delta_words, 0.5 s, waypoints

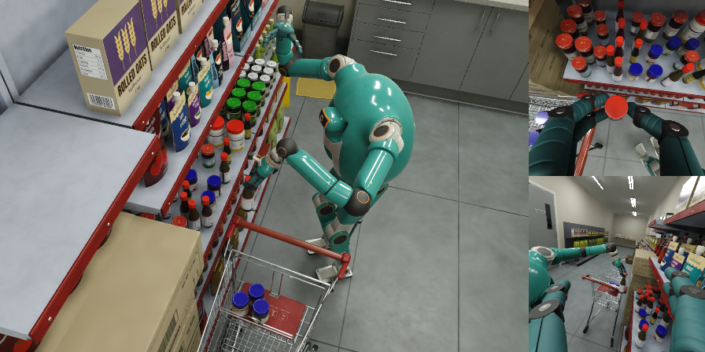R 108 1082 1708, -6 7 -100, -98 -20 5, 126, tips 0 -75 146, 12 74 147, -12 74 147. L -14 1333 1197, -54 84 10, 19 0 98, 20, tips 0 19 144, 12 -18 146, -12 -18 146. Base. Camera 2412, 2 74 68, 100 -3 0

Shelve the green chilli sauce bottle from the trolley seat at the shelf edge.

R right 0 L left 106 down 145 away 101 cw 18 close 15t500487495i500510497m500510497 B500500500
